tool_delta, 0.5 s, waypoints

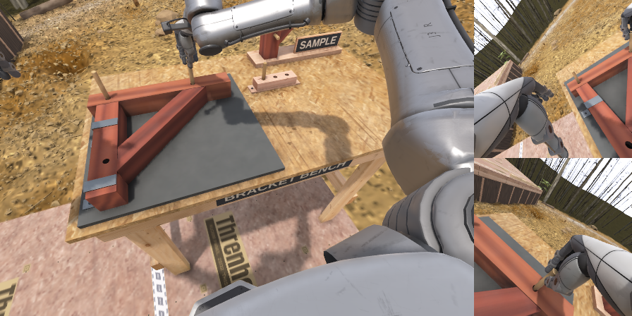R -151 325 641, -7 99 13, -48 -15 87, 8, tips 16 36 134, 25 58 136, 6 61 135, -11 53 131. L -436 225 341, 0 100 0, 40 0 -92, 104, tips 9 10 133, 25 -112 135, 7 -113 135, -11 -113 131. Base. Head -23 52. Camera 482, 0 79 62, 100 0 0

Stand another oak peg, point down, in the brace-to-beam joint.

R500503481500500500525t498488500i499517499m500515500r500516500 L500500500500500500500 B500500500 E500500
